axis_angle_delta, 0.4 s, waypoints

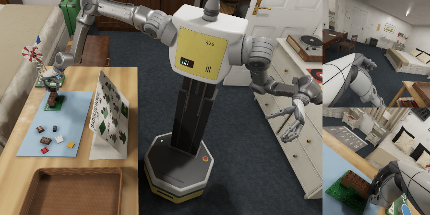R 298 -811 87, 1 -1 -100, 49 -87 1, 29, tips 15 26 134, 26 71 135, 6 71 135, -11 46 60. L 247 405 359, 50 -63 -59, -81 -59 -6, 104, tips 9 10 133, 25 -112 135, 6 -113 135, -11 -113 131. Camera 1012 177 1066, -65 -24 -72, -41 91 7

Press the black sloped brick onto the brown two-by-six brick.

right position: 0.0 0.0 0.4; rotation: 0.08 -0.14 0.99 0.4; gripper: 3.7; thumb: -0.1 -0.4 0.0; index: 0.0 0.6 0.0; middle: 0.0 0.6 0.0; ring: 0.0 -0.1 0.1
left position: 0.0 0.0 0.0; rotation: 0.05 0.07 1.00 0.2; thumb: 0.0 0.0 0.0
